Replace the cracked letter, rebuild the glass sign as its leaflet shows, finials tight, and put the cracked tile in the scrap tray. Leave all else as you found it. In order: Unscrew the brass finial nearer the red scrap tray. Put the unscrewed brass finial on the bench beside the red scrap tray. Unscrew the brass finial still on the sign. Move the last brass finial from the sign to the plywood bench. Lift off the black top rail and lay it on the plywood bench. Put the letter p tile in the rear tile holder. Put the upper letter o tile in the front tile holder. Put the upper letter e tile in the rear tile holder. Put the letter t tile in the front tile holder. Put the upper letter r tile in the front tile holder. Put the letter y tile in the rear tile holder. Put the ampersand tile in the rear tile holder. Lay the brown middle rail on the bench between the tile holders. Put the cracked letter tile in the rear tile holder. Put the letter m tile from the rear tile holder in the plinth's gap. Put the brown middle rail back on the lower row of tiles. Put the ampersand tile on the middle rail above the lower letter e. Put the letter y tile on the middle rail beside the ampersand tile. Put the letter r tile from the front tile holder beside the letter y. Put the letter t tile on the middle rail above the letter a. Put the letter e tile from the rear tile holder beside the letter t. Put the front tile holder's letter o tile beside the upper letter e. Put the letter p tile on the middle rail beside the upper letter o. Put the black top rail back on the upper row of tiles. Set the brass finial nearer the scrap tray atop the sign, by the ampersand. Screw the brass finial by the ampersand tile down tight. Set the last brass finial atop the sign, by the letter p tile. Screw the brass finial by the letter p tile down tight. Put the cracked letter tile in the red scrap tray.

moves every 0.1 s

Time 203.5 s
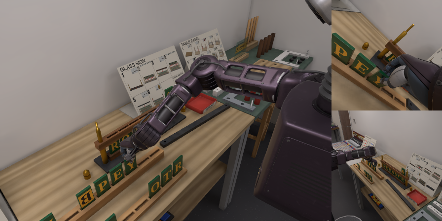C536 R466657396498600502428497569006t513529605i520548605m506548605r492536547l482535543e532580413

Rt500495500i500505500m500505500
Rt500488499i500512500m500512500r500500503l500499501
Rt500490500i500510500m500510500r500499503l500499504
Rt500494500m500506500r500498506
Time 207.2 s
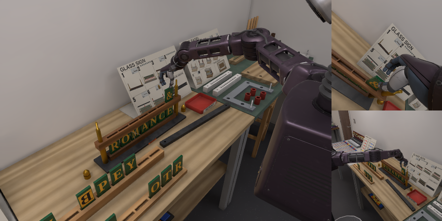C536 R501628483501600500426501568028t513519605i520560605m506559605r492533556l482533550e575566437

R499510497
R500516498500501500500t500506500i500495500m500495500
R500517499t500506500i500495500m500495500
R500512499t500505500i500495500m500495500
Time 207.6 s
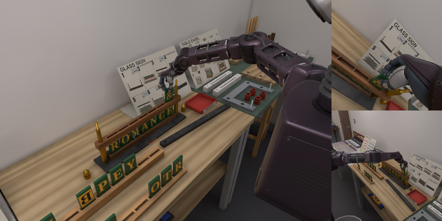C536 R500635483500600500427501569014t513527605i520553605m505553605r492533556l482533550e574569437

Rt500505500i500495500m500495500
Rt500506500i500495500m500495500
Rt500506500i500495500m500495500
Rt500503500i500495500
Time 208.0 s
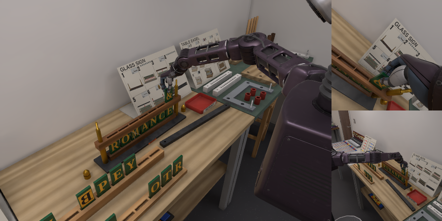C536 R500635483500600500427500569005t513530606i521548606m505548606r492533556l482533550e574570437

Rt500505498i499498499m500498499
Rt501510496i499497498m500497497r500500499l500500499
Rt501514495i498496498m500495497r500500497l500500498
Rl501500498
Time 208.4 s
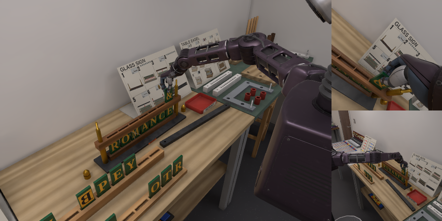C536 R500635483500600500427501569004t513532605i520548605m506548605r492533554l482533548e574570437

Ri499494498l501500498
Rt501511496r500500498l501501498
R500495498r500500498l500500498
R500487498
R501481496r500500498l500500498
